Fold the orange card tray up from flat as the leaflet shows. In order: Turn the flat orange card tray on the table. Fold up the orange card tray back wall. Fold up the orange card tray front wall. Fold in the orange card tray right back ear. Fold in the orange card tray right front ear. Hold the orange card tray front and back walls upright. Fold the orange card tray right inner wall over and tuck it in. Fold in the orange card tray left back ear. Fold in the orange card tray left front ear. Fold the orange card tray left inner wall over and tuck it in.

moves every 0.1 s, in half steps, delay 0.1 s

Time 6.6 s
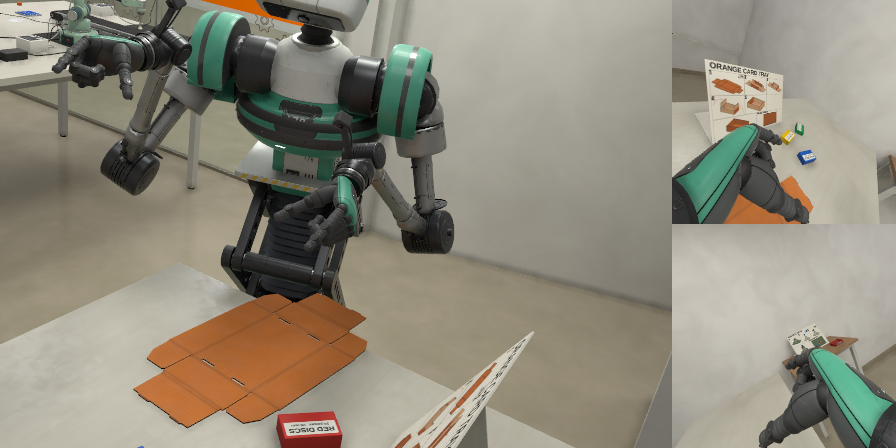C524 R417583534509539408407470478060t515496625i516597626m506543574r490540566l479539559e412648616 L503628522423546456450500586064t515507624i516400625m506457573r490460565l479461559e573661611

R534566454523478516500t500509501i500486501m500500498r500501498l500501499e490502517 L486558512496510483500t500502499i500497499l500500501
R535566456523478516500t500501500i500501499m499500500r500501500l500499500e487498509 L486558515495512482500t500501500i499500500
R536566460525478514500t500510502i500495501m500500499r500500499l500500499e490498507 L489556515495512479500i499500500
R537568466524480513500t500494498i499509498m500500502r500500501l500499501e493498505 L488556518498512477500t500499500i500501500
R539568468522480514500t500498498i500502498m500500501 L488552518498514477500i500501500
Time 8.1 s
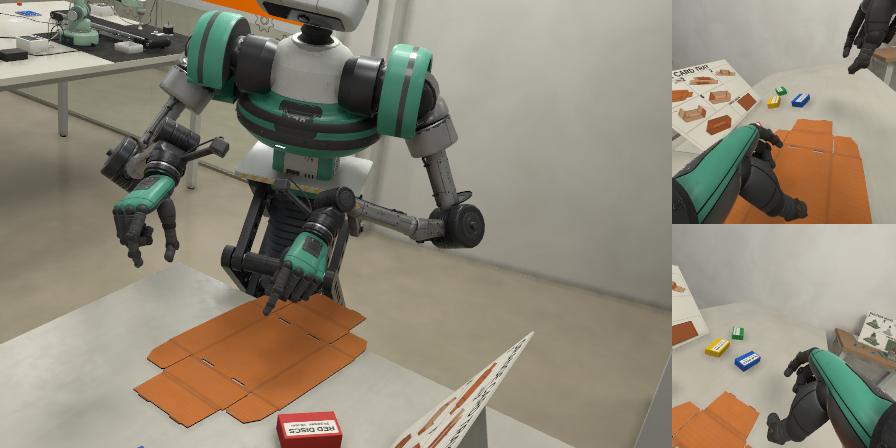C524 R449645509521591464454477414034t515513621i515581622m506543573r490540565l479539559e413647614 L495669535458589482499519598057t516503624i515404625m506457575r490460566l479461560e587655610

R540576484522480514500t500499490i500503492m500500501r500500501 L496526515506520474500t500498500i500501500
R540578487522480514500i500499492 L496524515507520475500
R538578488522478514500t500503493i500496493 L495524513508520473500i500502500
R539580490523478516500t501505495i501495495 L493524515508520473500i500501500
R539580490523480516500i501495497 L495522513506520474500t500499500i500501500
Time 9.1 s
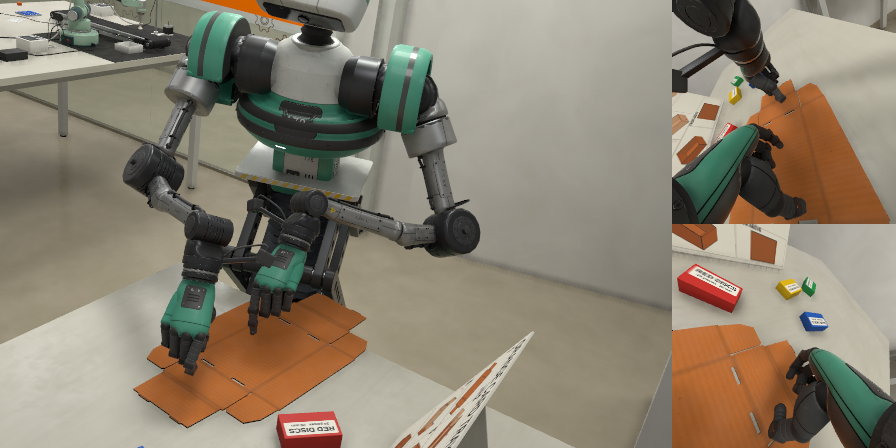C524 R468686505501600508491508401023t516520606i517573607m506544574r490540566l479539559e428643600 L494682543500600502537499593053t516500624i515406625m506457575r490460566l479461560e581653595

Rt501509498i501490497m500500497r500500497l500500498
Rt500499500i500499500m500500499r500500501l500500501
Ri499505502m500500501r500500501l500500501
L500504500
L497522502
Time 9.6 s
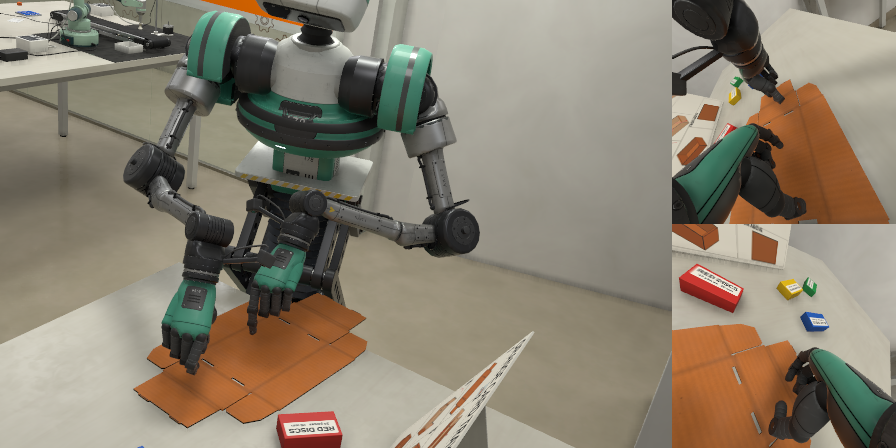C524 R468686505501600508491508401020t516522606i517570607m506543573r490540566l478539559e428643600 L494682543501600501537499593053t516500624i515406625m506457575r490460566l479461560e581653595

Ri500501500 L493540505
L496536505
L498522501
L501512502t499500500
L501512502
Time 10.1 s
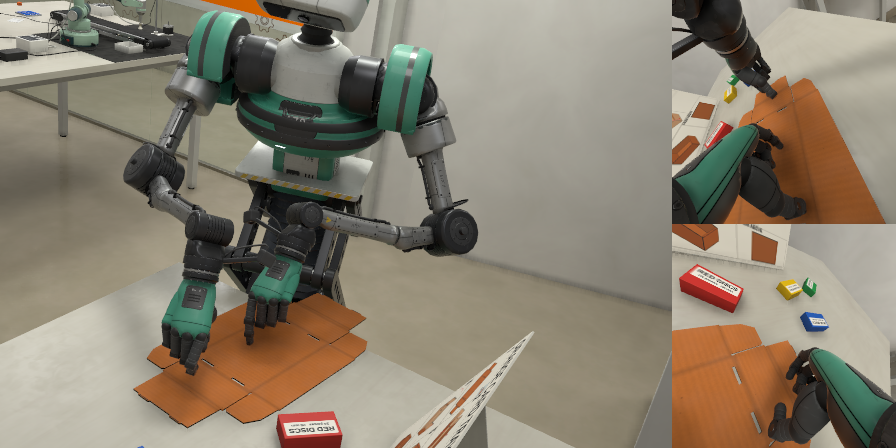C524 R468686505501600508491508401022t516521606i517572608m506544574r490540566l478539559e428643600 L492689543500600500537500593053t516500624i514407625m506457575r490460566l479461560e581654597

hold
Li501500501
hold
L503512500502500499500
L501514502500504500500
L501514502500518500500
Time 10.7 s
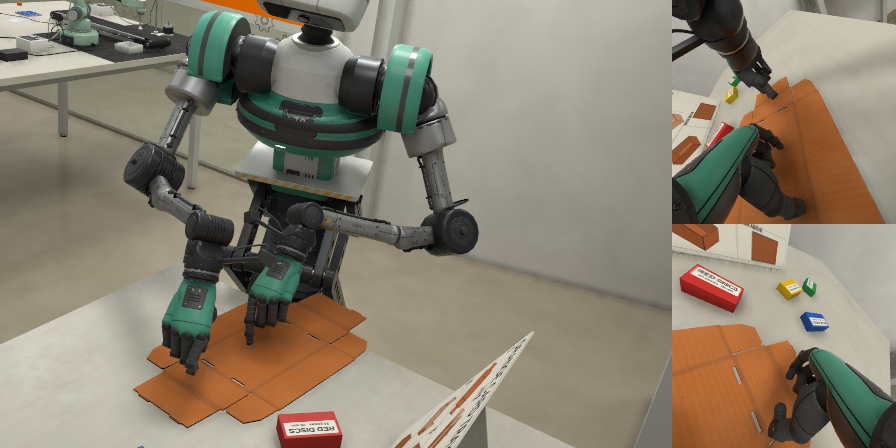C524 R468686505501600508491508401022t516521606i517572608m506544574r490540566l478539559e428643600 L492689543499600499537502593053t515500624i515408626m506457575r490460566l479461560e581654598

L502514503500532500500i501499500
L505514504499540498500
L505514504499540498500t497498501
L506514501500540500500t494498500
L507514500500540500500t493498500
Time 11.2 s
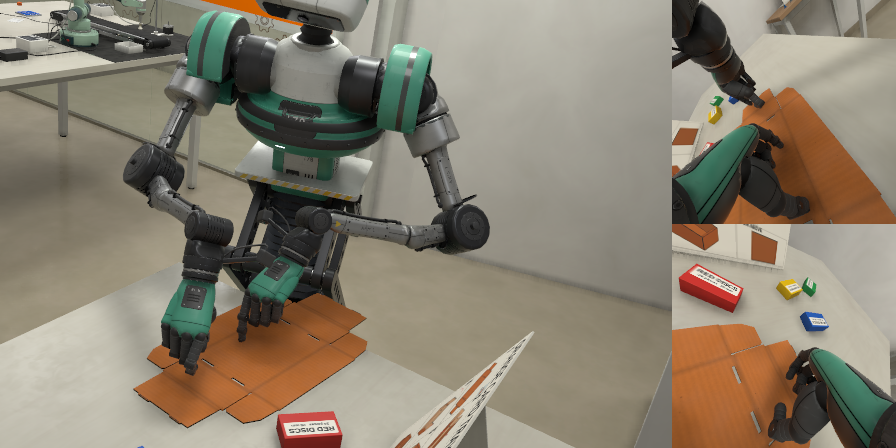C524 R468686505501600508491508401022t516521606i517572608m506544574r490540566l478539559e428643600 L491689544499600499561501579054t520501624i515405626m506457575r490460566l479461560e587650594

L508514497498542501500t494493500i500505500m500500499r500500499
L504514499498542501500t496485500i501513501m500500497r500500497l500500498
L502514496498540501500t496479500i501519501l501500497
L503514493500540500500t496484501i501514501m500500497r500500497
L500516493500542500500t496492501i501507501m500500497r500500497l501499497
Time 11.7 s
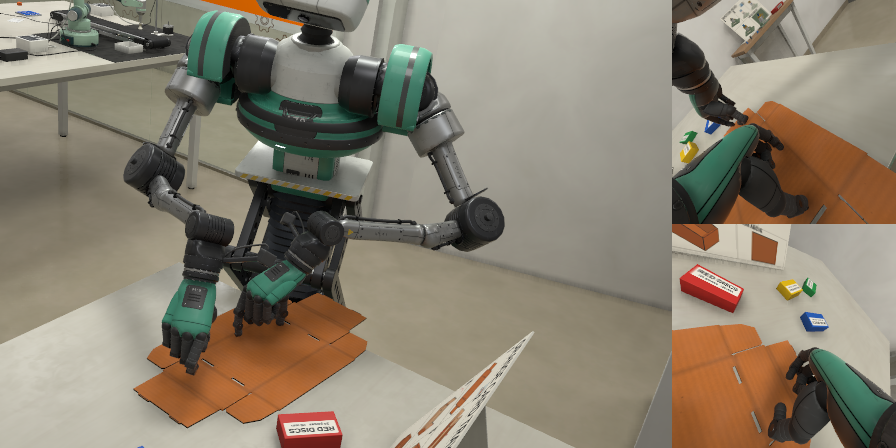C524 R469686505501600508491508401022t516521606i517572608m506544574r490540566l478539559e428643600 L491689544499600499585502552047t519496624i514411626m506457572r490460564l479461558e591643589

L499516491500542500500t497500500i501500500m500500497r500500497
L499518488500540500500t495502500i501496500m500500497r500500497l500500498
L498518490501540502500t495504500i501493500m500500497r500499498l500499498
L496516488500542500500i500493499l500499499
L495516489500538500500t494503500m500500501r500499500l500500501
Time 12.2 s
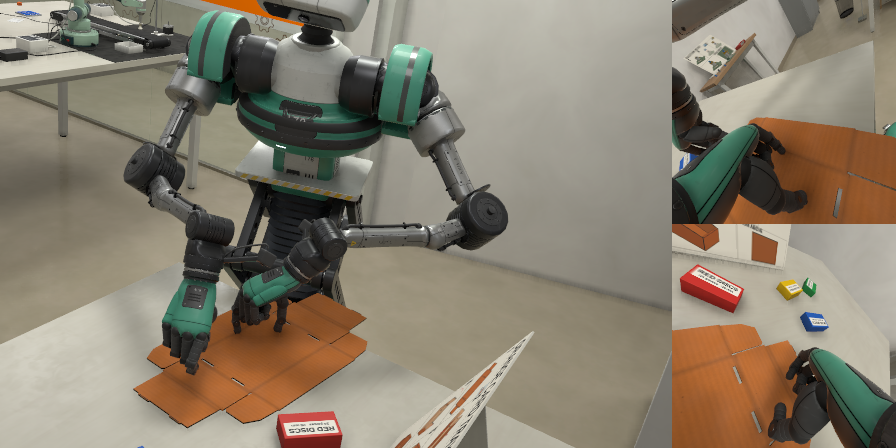C524 R469686505501600508491508401022t516521606i517572608m506544574r490540566l478539559e428643600 L490688542498600499598502518041t521493625i515418626m506457568r490460560l479460554e590639582

L499516491501524502500t494502500i500495500r500500502
Li500496500m500500503r500500503l500501502
Lt492502500i500496500m500500506l500500502
Lt491502499i500496499r500500502l500500502
L505512497t489506499i500493499r500500502
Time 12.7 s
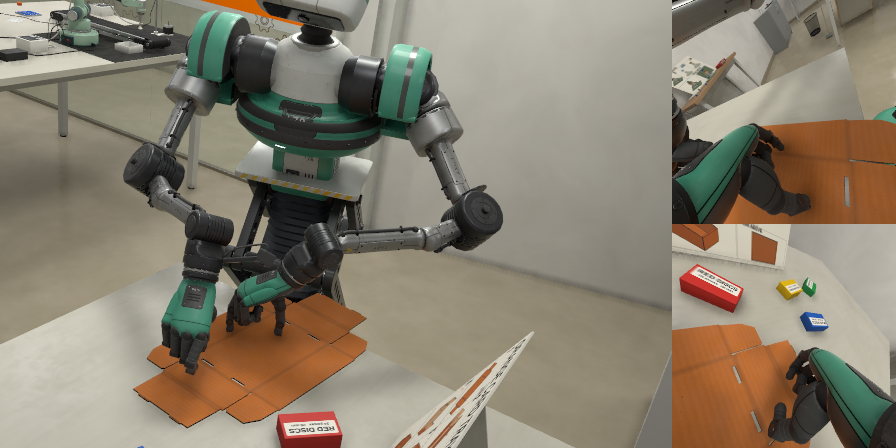C524 R468686505501600508491508401022t516521606i517572608m506544574r490540566l478539559e428643600 L489689541499600500600501500050t522498625i515409626m506457570r490459562l478460556e587638579

L505498497t488506499i500496500r500500502l500500502
L505484497500496503500t490505499r500500502
L500480497500474500500t498504500i500497500r500500502
L503486500500452497500t503503501i500497500l501500501
L503492500500442497500t505502501i500496500
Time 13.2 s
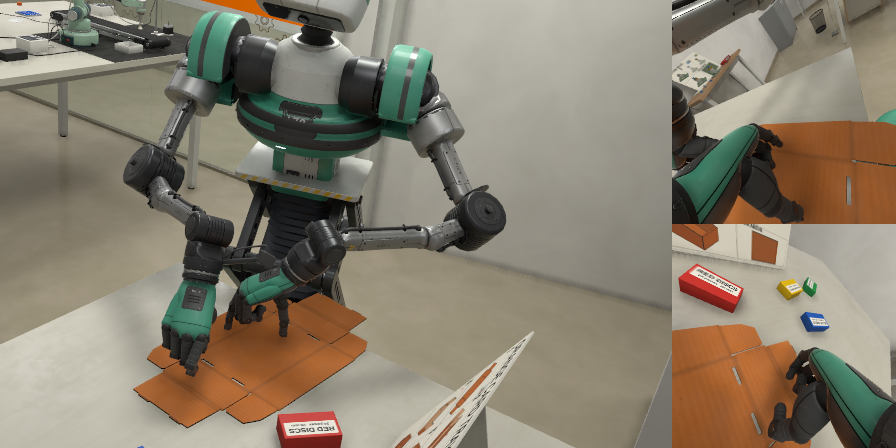C524 R469686505501600508491508401022t516521606i517572608m506544574r490540566l478539559e428643600 L489687540499600500600501508061t509505624i515403626m506457574r490460565l478460559e588637579

L503494498500440497500t504502500i500497499
L503496498500440497500t502502499i500498499l500501501
L503496498500440497500t501503499i500496499
L505498497499440498500
L507502495497440500500
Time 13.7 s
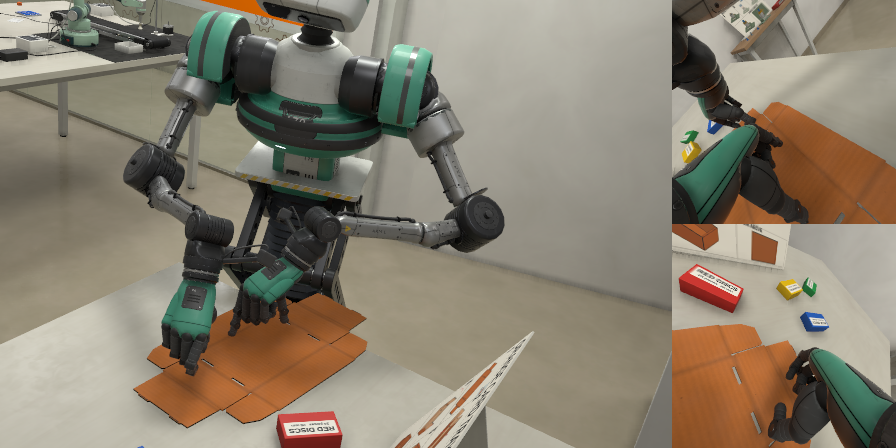C524 R468686505501600508491508401022t516521606i517572608m506544574r490540566l478539559e428643600 L491685540501600502580498560065t515509624i515401626m506457574r490460566l479461560e589642585

L507504495497440500500t500501500i500497499e475526517
L505504494499442498500
L505508494499448498500t500501500i500498499
L505514497499456498500
L502522499499476498500
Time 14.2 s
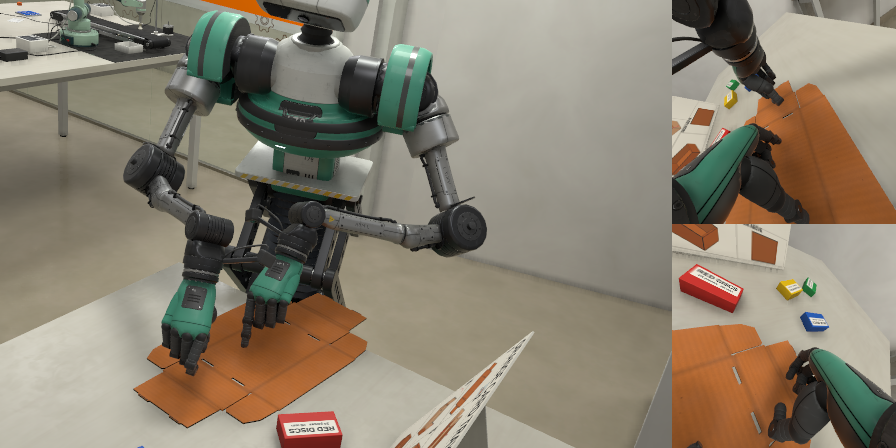C524 R468686505501600508491508401022t516521606i517572608m506544574r490540566l478539559e428643600 L492686538499600501537500593070t515511623i515396624m506457574r490460566l479461560e582649590

L500528500
R500500500 L500518500
Li501495499
L501510502t501500500i501495498
L501510502502500499500i501495498
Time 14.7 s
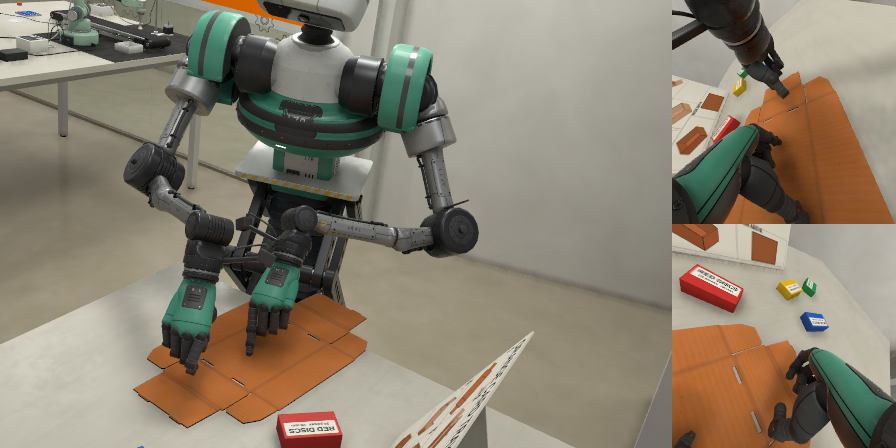C524 R468686505501600508491508401022t516521606i517572608m506544574r490540566l478539559e428643600 L493689538499600499526501596070t514512623i515398625m506457574r490460566l479461560e580651592

Li501495498
hold
hold
L500508503502512499500
L495508503502528499500
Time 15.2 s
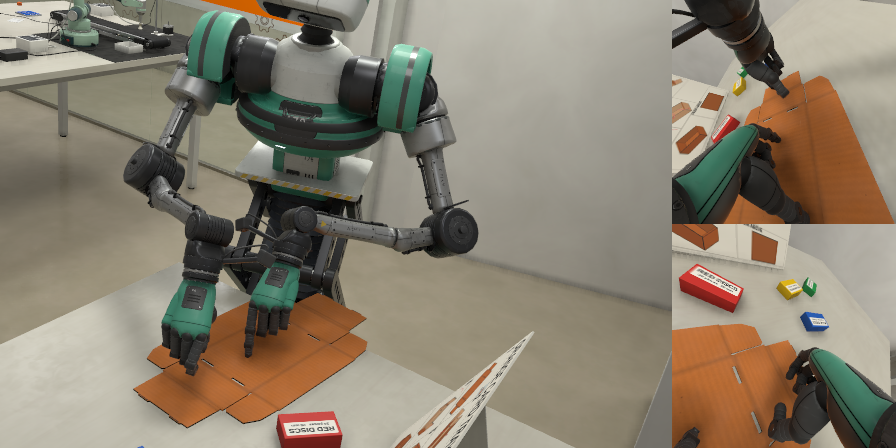C524 R468686505501600508491508401022t516521606i517572608m506544574r490540566l478539559e428643600 L493690538499600500526501597072t515513623i515394623m506457574r490460566l479461560e580652592

L492508506502538499500
L495508506502540499500t499499500
L495508506500542500500i501502500
L496506505500542500500t496498500i502504501
L496506505500542500500t494498500i502506502
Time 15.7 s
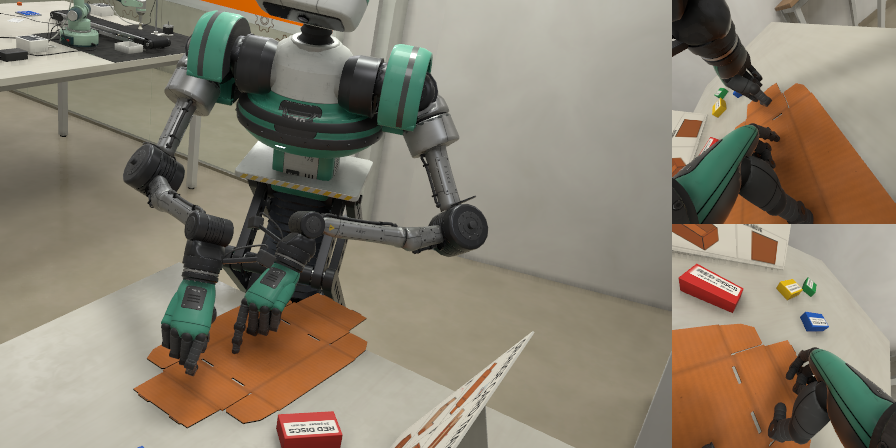C524 R468686505501600508491508401022t516521606i517572608m506544574r490540566l478539559e428643600 L491690539500600500551500586074t519513623i514391622m506457574r490460566l479461560e584648589

L495508503502542499500t493498500i502508503e517476479
L494508502502542499500t494498500i502510504e513476476
L492508503503542500500t495498500i503512504e508478480
L491508504503542500500i503513504
L490510502503542498500i504512504
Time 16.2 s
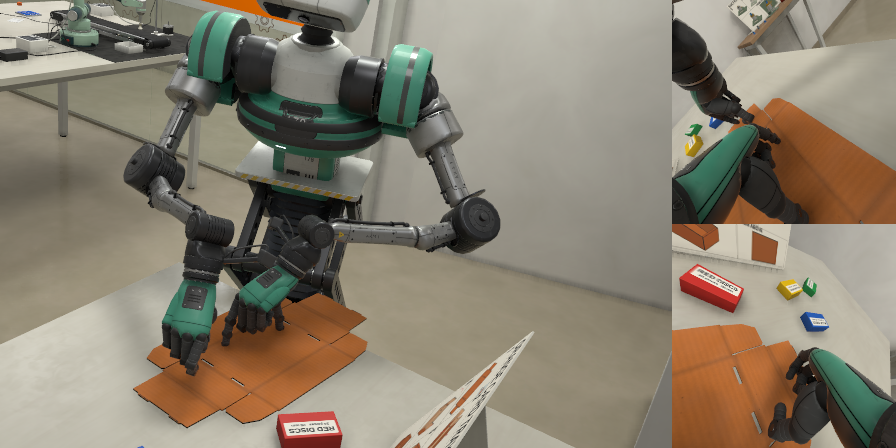C524 R469686505501600508491508401022t516521606i517572608m506544574r490540566l478539559e428643600 L488689539500600499581501558070t513511623i514396624m506457574r490460566l479461560e588642584

L490510502503542498500t500497500i504510503
L491510504503542498500t502499501
L491512504504542495500t503501501i504505501
L488512504504542495500t502503500i504503501
L491506504504530495500t501502500
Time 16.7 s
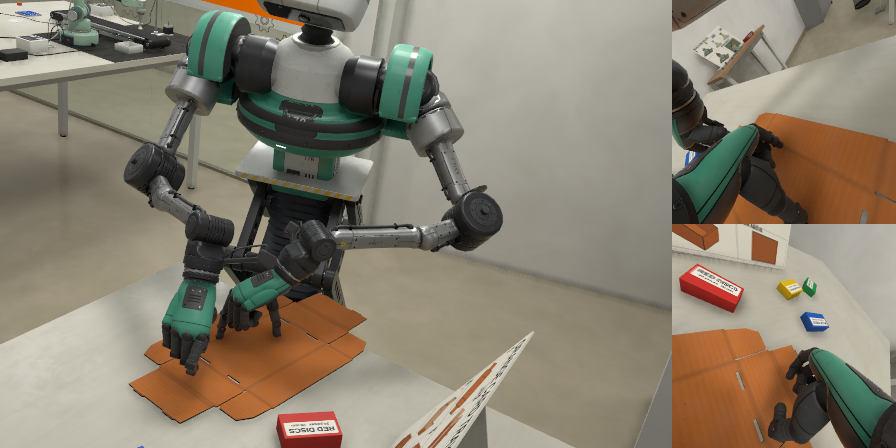C524 R469686505501600508491508401022t516521606i517572608m506544574r490540566l478539559e428643600 L485689538499600498597501525064t514510623i515405626m506457574r490460566l479461560e586638578

L498496504504514495500t501496501i504506501
L501490504502506496500t500499501i503503501
L502486503500504497500t500496501i501504501
L504486502502504499500i498494499
L506490501502506499500i497494498
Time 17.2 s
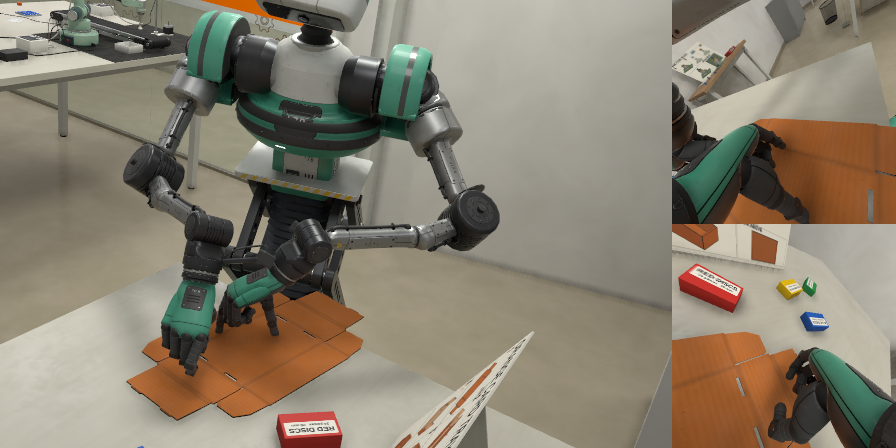C524 R468686505501600508491508401022t516521606i517572608m506544574r490540566l478539559e428643600 L484687539501600500599499511062t515509624i519408627m506457574r490460566l479461560e584636575

L507494503t500497501i497495499l500500499
L508496504500504500500t500492502i498504501m500500499r500500499
L511496505500506500500t500496500i499501499m500500501r499500500
L512496504499506498500t500493501i500507501m500500499r500500499
L513496505499506498500t500505499i500493498m500500501r500500501
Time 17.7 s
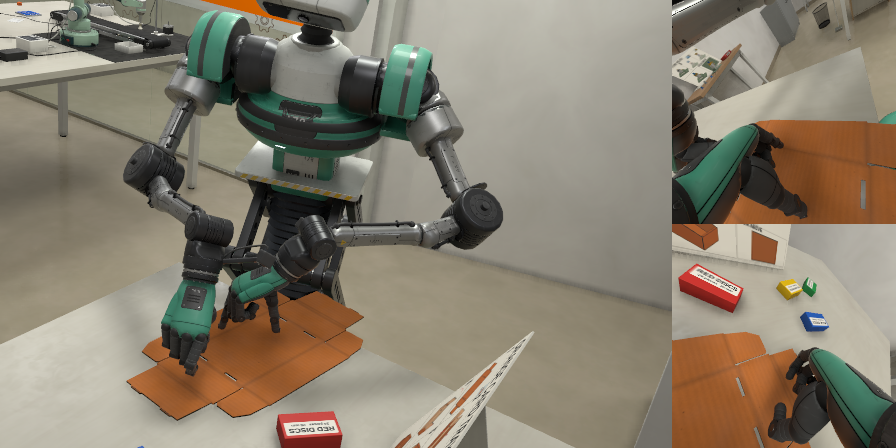C524 R468686505501600508491508401022t516521606i517572608m506544574r490540566l478539559e428643600 L487685540501600500600499506056t515502626i515406627m506457574r490460566l478461559e586635575

L513496508t500500499i500494498l501500500
L509498506502502499500
Lt500498499
L500500500500502500500t500498499
Lt500498500i500496498
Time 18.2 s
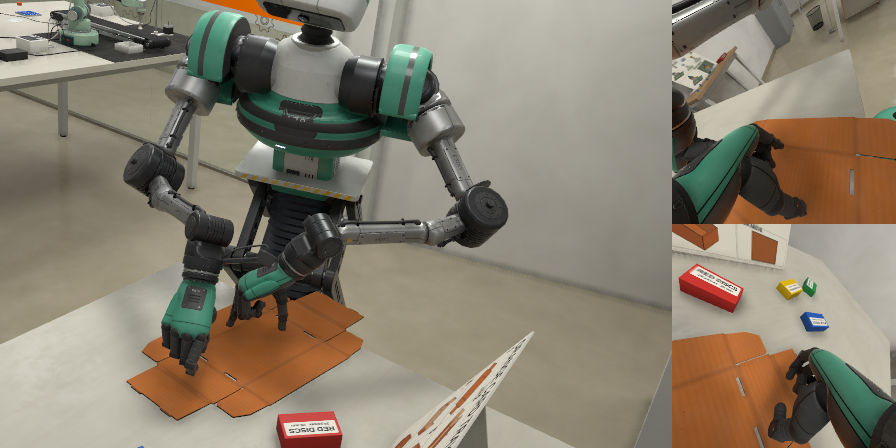C524 R468686505501600508491508401022t516521606i517572608m506544574r490540566l478539559e428643600 L489685541502600500600498503055t515501625i515407627m506457575r490460566l479461559e588634576

hold
Lt500482500i500510501m500500498r500500498l500499499
Lt501466498i501527501m500500497r500500497l500500498
Lt500503500i500490498m500499500r500501500l500500501
R501500494500494503500 L504498502t500518500i500483497m500500501r500500501l500500501
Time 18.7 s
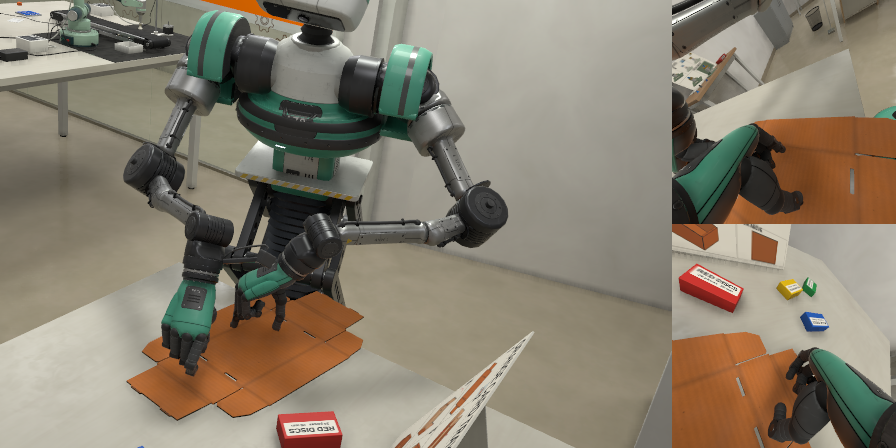C524 R468686505501600508491508401022t516521606i517572608m506544574r490540566l478539559e428643600 L489685541502600500600498503031t515485625i515420629m506457573r490460565l479461558e588634576

R506502481499482506500 L513498505m500500502
R513502469499470508500 L521500509502498499500t500514499i500491498
R516502467497466510500 L522500511500498497500
R514502468497466510500 L521500509t500506499i500495499
R513504469497466510500 L520498508
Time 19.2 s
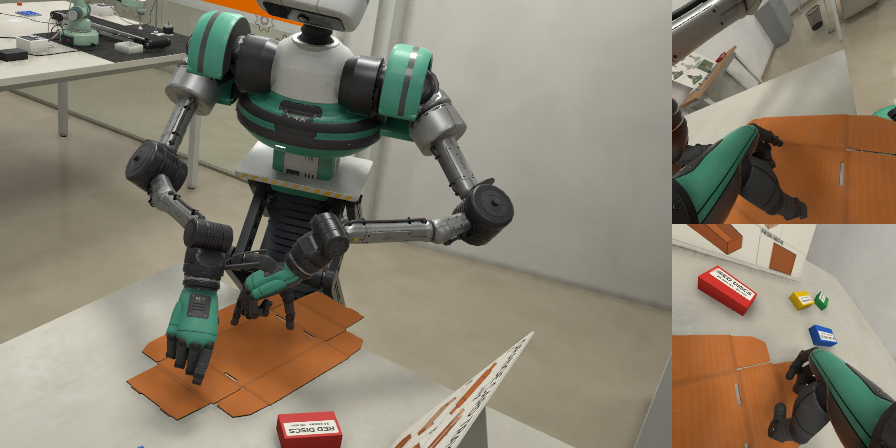C524 R470687499494600506510507401022t516521606i517572608m506544574r490540566l478539559e431639595 L493685542503600500600497504061t515505625i515401626m506456574r490460566l479461559e591633577

R513504469497464510500 L517498507500498497500t500505499i500496499
R512506472497464510500 L517500507i500497499
R513510474499468508500 L515502507i500497499
R512518479497474507500 L511506505t500502500i500497499
R510524486496480505500 L508510501500500497500
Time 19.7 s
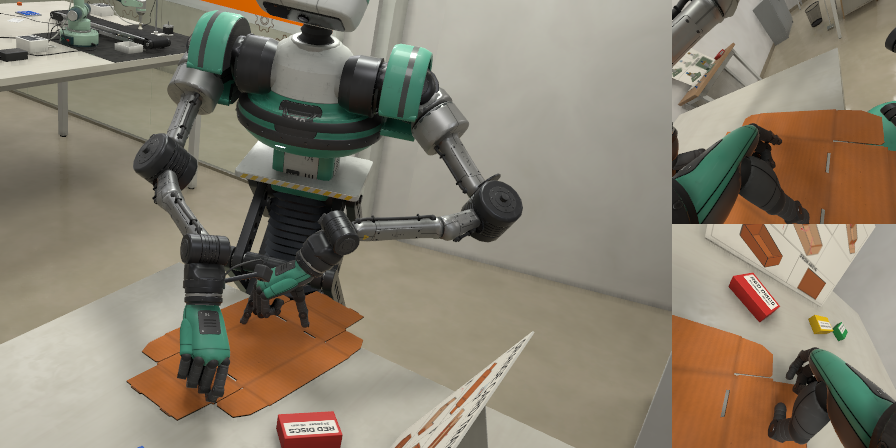C524 R473688492484599502538508408022t516521606i517572608m506544574r490540566l478539559e437633588 L498685544504600500600496505068t515510623i515397625m506456574r490460566l479461559e595631580

R505528494 L503520500
R502520499498498501500 L500522500500500500500
R498510501
R500502500
hold
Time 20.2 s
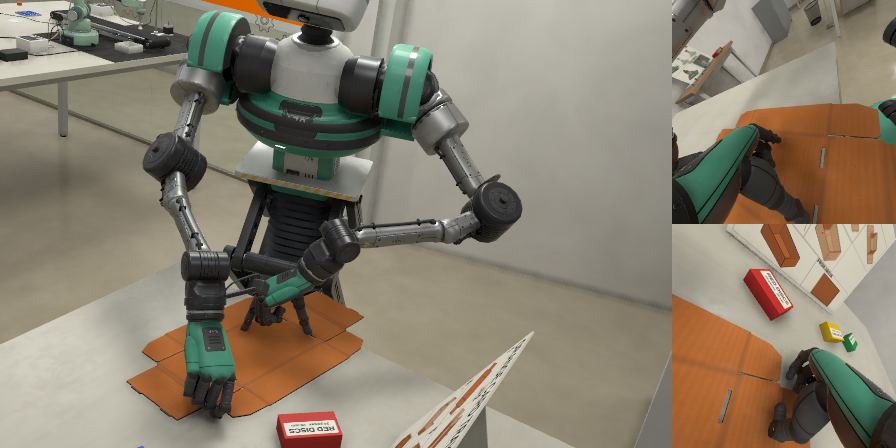C524 R475694489481598498549508413022t516521606i517572608m506544574r490540566l478539559e441631587 L499689544505600500600495505071t515512623i515394624m506456574r490460566l479461559e595632580

hold
R476504512502504496500 L500504500
R453506523504508495500
R438506526504514495500 L498504501
R436506523504518492500i500501501e446516523
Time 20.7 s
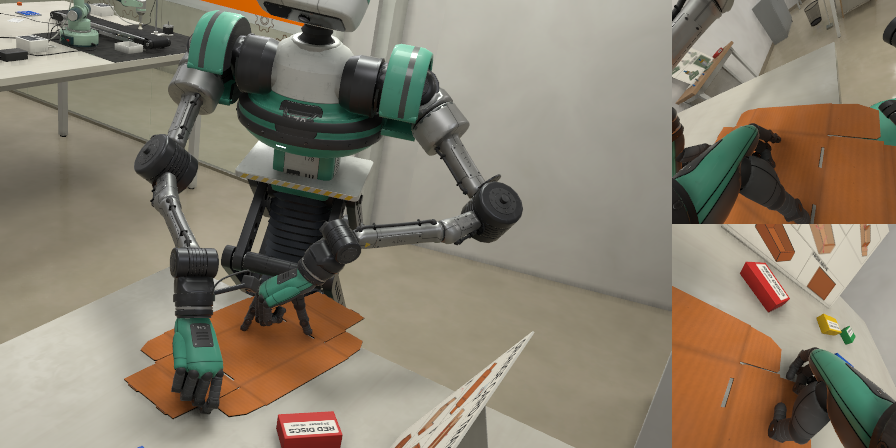C524 R469695492483599500545507411022t516521606i517573607m506544574r490540566l478539559e436634590 L499689545505600500600495505072t515512623i515393623m506456574r490460566l479461559e595632580

R436506523506518491500
R438506526508518490500 Li499503501
R439506531506520491500i499500501
R443506533504518492500
R463506524504510495500 Li500503501
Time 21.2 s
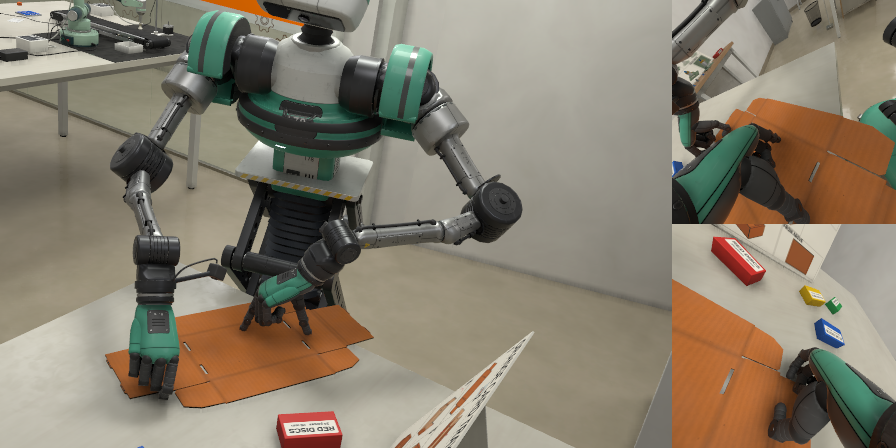C524 R453695499493600505530507405023t516521606i517574607m506544574r490540566l478539559e422638597 L499689545504600500600496504072t515512623i515393623m506456574r490460566l479461559e595633581

R487506509503504498500i500499501 Li500503501
Li500503501
Li500504501
hold
R486506512502504499500
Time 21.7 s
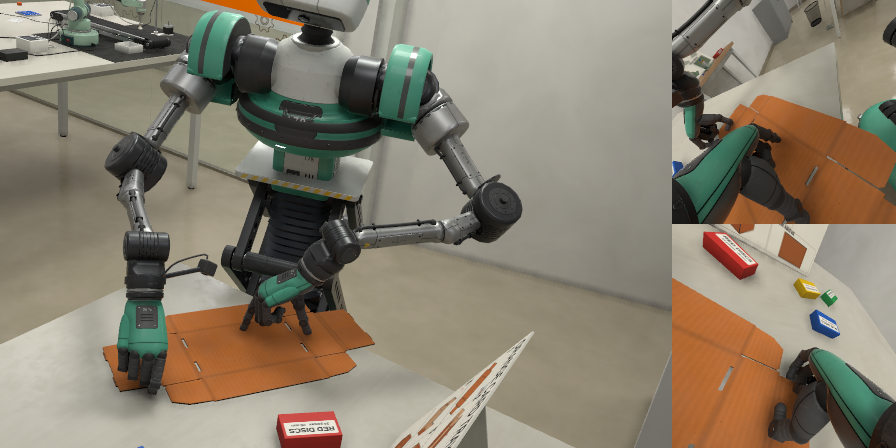C524 R450695500495600506527507404022t516521606i517573607m506544574r490540566l478539559e419640600 L499689545504600500600496504072t515512623i515393623m506456574r490460566l479461559e595633581

R466506531502512496500 Li500504502
R450506547504518495500 L500504497
R446506555505520497500
R450506557503520498500 L500504497
R454506559502520499500i499499501 L500504497
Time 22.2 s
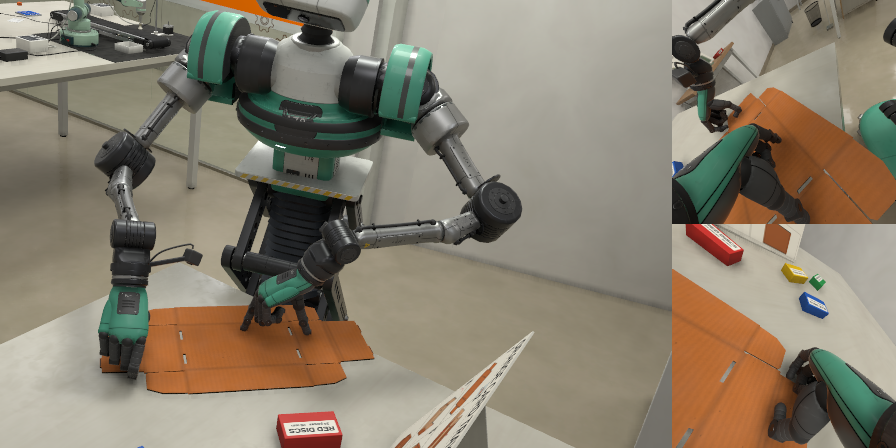C524 R440694510499600507514507401022t516521606i517573608m506544574r490540566l478539559e411642609 L499689544504600500600496504071t515512623i516395624m506456574r490460566l479461559e595633580

R459506563503520500500 L501504494i499503501
R464506567503520500500i500498501
R469506571503520500500 L500504497
R473508573503520500500 L500504497i499502500
R483500556504514499500 L499500496
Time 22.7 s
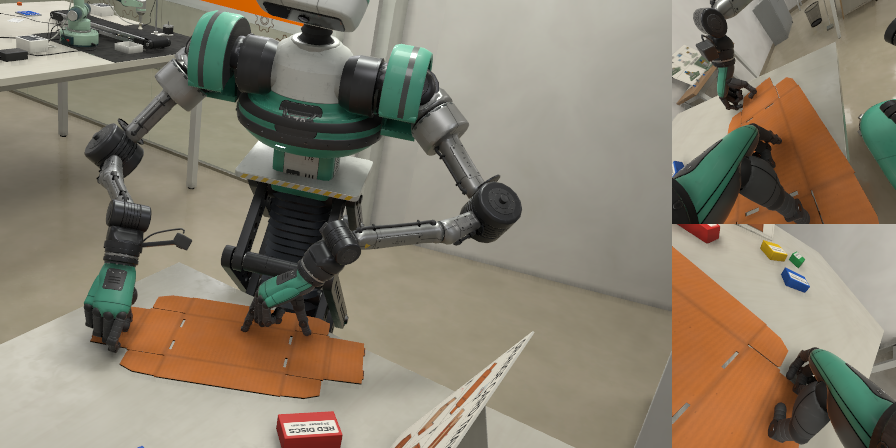C524 R431694527500600506496506400022t516521606i516573608m506544574r490540566l478539559e401645626 L499689544504600500600496504070t515512623i515396624m506456574r490460566l479461559e595633580

R497484520504504499500i500499500 L500490497i499500500
R519470482503498500500 L499486498t500499500i499499499
R543464457i500500499 L496484498i500497499
R560472450i500501499 L492488496t500497501i501500500
R568480447e543502436 L488492496500500503500
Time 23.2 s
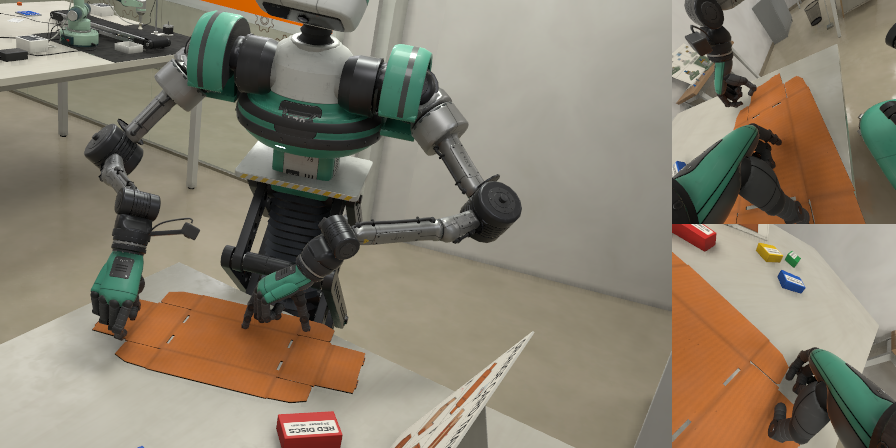C524 R435689526501600508493508401022t516521606i517572608m506544574r490540566l478539559e401645626 L498686543505600500600495505069t515511623i514397624m506456574r490460566l479461559e595632579

R569488449i500501500 L483494497t500495501i500504501
R570496451 L482496495
R572502452 L481498494t500495500i500505500
R573502454 L479498495500500503500t500492502i500509502m500500499
R574502456 L478496496t500499500i500501500m501500500
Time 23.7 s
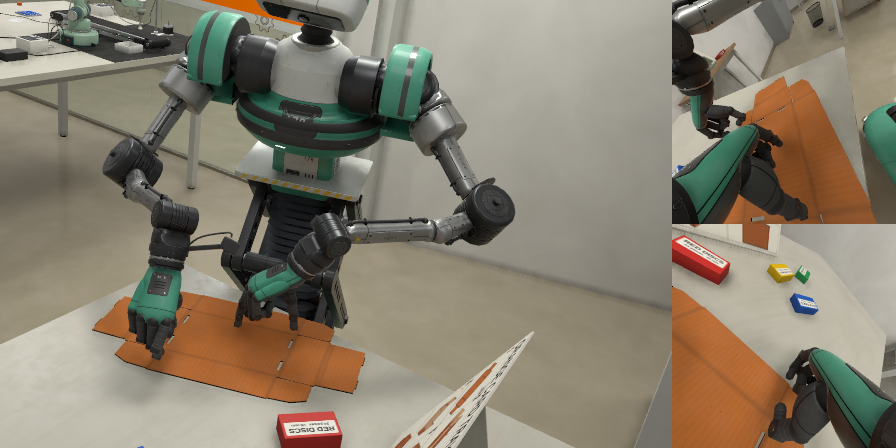C524 R453687514501600509493509401022t516521606i517573607m506544574r490540566l478539559e415645610 L494685542504600500600496505061t515505624i515402626m506456574r490460566l479461559e591633578

R574504456 L478498493500500503500t500498500i500501500m501500500
R561504465 L481498494t500487501i500513501m500500499r500500499l500500499
R532502483 Lt500502499i500499499m499500500r500500501l500500501
R507500495497500500500 Lt500501500i500499500r500500501l500500501
Lt500488500i501511500m500500499r500500499l500500499
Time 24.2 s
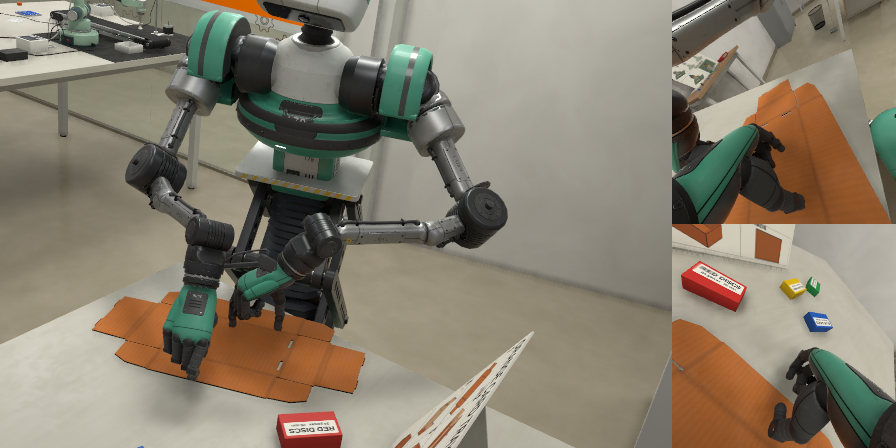C524 R469688504500600509493509401022t516521606i517573608m506544574r490540566l478539559e429643599 L489685541502600500600498505049t515497625i515410626m506456574r490460566l478461559e587634576

Lt500502499i500499499m500500501r499500500l501500500
Lt500496500i500504500m501500500r500500499l501500499
R501500502 Lt500509499i500489499m500500501r500500501l500500501
R508512501 L504502502t500505499i500494499
R515526504500498500500 L508504504500498500500t500506499i500494499
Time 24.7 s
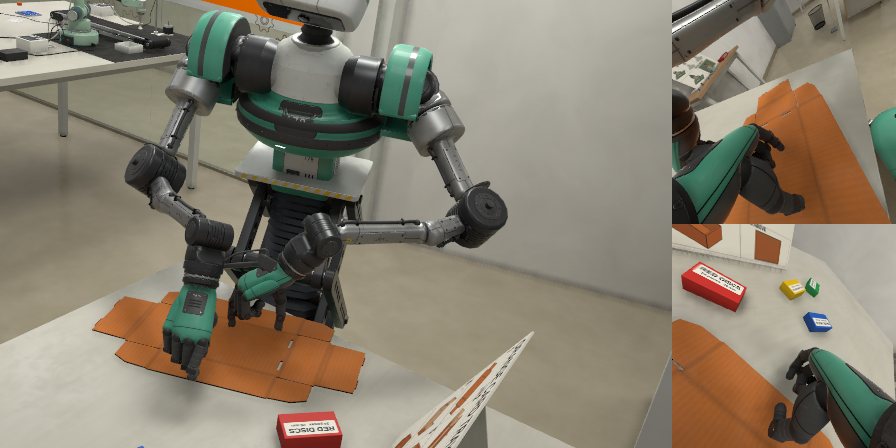C524 R469688504501600508493508401022t516521606i517573608m506544574r490540566l478539559e429643599 L489685541502600500600498505049t515497625i515409626m506456574r490460566l479461559e588634576

R514526502 L508506504
R506518501 L507508503
R500512500 L504512502
R498512501 L503518500
R500510500 L500522500
